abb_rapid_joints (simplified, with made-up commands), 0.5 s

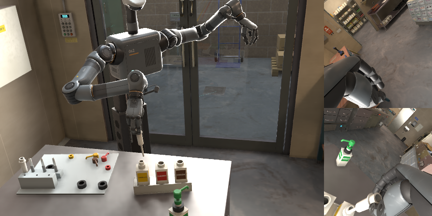R joints 33 63 -33 117 33 -101 85, 576 -322 1195, -2 -5 -100, 73 -68 2, 17, tips 17 28 123, 25 62 124, 6 62 125, -14 42 56. L joints -25 81 54 118 74 -91 37, 427 538 1379, 0 0 -100, -90 -44 0, 5, tips 17 -36 124, 24 -57 125, 6 -57 125, -13 -40 67. Torso joints 856. Base. Camera 1710 -928 1906, -76 49 -43, 57 82 -7
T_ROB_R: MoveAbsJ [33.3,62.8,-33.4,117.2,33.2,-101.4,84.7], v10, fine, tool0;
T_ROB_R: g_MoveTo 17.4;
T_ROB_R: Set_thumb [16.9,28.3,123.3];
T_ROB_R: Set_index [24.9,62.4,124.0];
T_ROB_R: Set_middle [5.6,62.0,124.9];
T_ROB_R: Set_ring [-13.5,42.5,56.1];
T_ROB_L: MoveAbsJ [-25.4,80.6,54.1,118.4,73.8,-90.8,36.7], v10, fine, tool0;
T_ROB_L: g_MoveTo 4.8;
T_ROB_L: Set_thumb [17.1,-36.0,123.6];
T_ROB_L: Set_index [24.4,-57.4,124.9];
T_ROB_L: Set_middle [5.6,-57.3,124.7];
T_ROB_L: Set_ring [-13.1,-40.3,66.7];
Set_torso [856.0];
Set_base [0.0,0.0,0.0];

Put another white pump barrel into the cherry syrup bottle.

T_ROB_R: MoveAbsJ [43.4,51.8,-43.1,105.3,28.9,-96.7,80.3], v200, fine, tool0;
T_ROB_R: g_MoveTo 2.5;
T_ROB_R: Set_thumb [18.1,39.0,120.8];
T_ROB_R: Set_index [24.9,57.5,122.7];
T_ROB_R: Set_middle [5.6,53.6,121.2];
T_ROB_R: Set_ring [-13.4,42.4,56.4];
T_ROB_L: MoveAbsJ [-25.4,80.5,54.3,118.6,73.9,-91.0,36.8], v10, fine, tool0;
T_ROB_L: g_MoveTo 4.9;
T_ROB_L: Set_thumb [17.2,-36.0,123.6];
T_ROB_L: Set_index [24.4,-56.9,124.8];
T_ROB_L: Set_middle [5.6,-57.7,124.9];
T_ROB_L: Set_ring [-13.1,-40.6,67.0];
